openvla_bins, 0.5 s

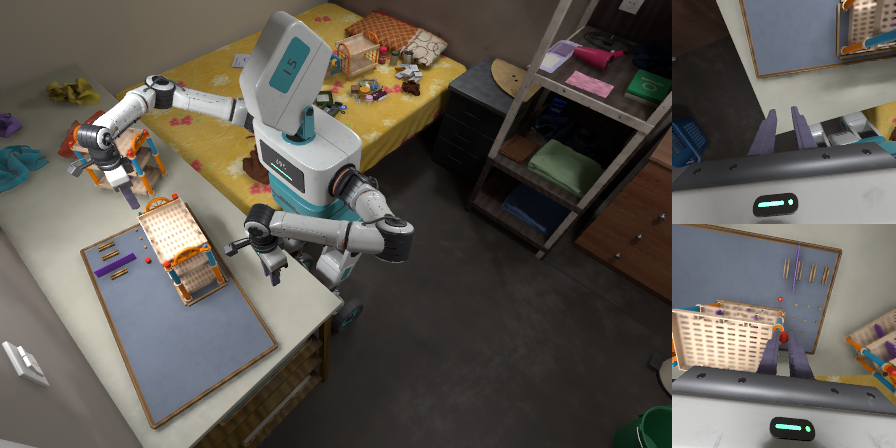R -629 -67 1193, -4 60 80, -59 -66 47, 16. L -179 147 1079, -3 60 80, -59 -65 47, 27. Base. Camera 1218, 3 -60 -80

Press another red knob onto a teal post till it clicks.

138 132 129 128 128 128 0 128 128 128 128 128 128 55 128 128 128
